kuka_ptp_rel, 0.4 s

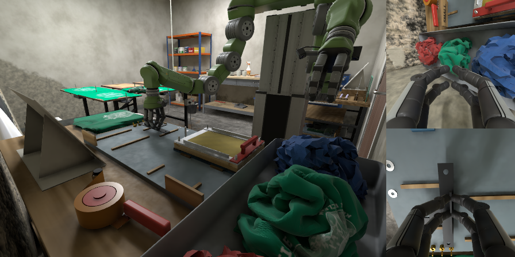R joints 20 22 14 75 123 144 103, 541 -368 63, 0 0 -100, 100 0 0, 0, tips 18 -6 145, 18 7 146, -18 7 146, -18 -6 145. L joints 15 -18 60 101 142 131 124, 533 273 281, 64 0 -77, -77 0 -64, 3, tips 18 10 147, 18 -9 147, -18 -9 147, -18 9 147. Torso joints 745. Base. Camera 1073 334 356, -71 -62 -33, -65 76 -1

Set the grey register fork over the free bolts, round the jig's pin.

R: PTP_REL {A1 -0.84, A2 -4.96, A3 14.37, A4 -3.20, A5 -13.79, A6 16.20, A7 -17.99}
R: GRIP(0.2)
